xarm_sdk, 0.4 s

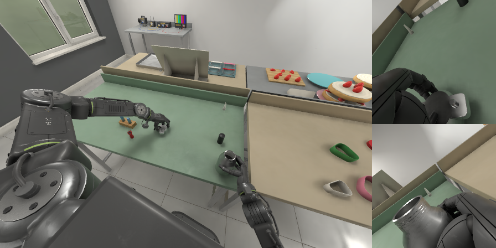R 420 -16 883, 33 92 -20, 94 -34 0, 67, tips 13 -1 104, 18 79 105, 3 79 105, -10 80 102, -23 78 91. L 488 378 825, 0 0 -100, -81 59 0, 50, tips 14 -8 105, 20 -71 105, 4 -70 104, -8 -34 51, -18 -33 47. Base. Head 27 48. Camera 120 35 1399, 60 30 -75, 45 -89 0
right.set_servo_cartesian([419.5, -15.8, 883.0, 179.7, -78.3, 70.4])
right.set_gripper_position(709)
right.move_thumb(12.9, -0.7, 104.4)
right.move_index(17.8, 78.9, 105.5)
right.move_middle(3.4, 79.5, 105.2)
right.move_ring(-10.4, 80.2, 101.9)
right.move_little(-23.0, 77.6, 90.8)
left.set_servo_cartesian([487.9, 377.7, 825.0, -179.9, 0.1, -125.9])
left.set_gripper_position(528)
left.move_thumb(13.6, -7.8, 104.7)
left.move_index(19.8, -71.1, 105.3)
left.move_middle(4.5, -69.8, 104.4)
left.move_ring(-8.2, -34.2, 50.9)
left.move_little(-17.6, -33.3, 46.5)
base.move(0.0, 0.0, 0.0)
head.move(26.6, 48.2)

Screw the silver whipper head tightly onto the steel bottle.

right.set_servo_cartesian([421.0, -14.9, 881.3, 180.0, -78.2, 70.0])
right.set_gripper_position(541)
right.move_thumb(16.9, 51.8, 91.3)
right.move_index(16.7, 51.1, 103.5)
right.move_middle(3.4, 65.0, 104.2)
right.move_ring(-10.4, 72.3, 103.0)
right.move_little(-23.1, 75.2, 91.7)
left.set_servo_cartesian([486.3, 374.0, 844.1, -180.1, -0.1, -126.0])
left.set_gripper_position(388)
left.move_thumb(12.0, -17.1, 104.1)
left.move_index(19.8, -65.7, 105.3)
left.move_middle(5.3, -66.7, 104.8)
left.move_ring(-8.2, -34.7, 48.3)
left.move_little(-17.7, -33.3, 44.2)
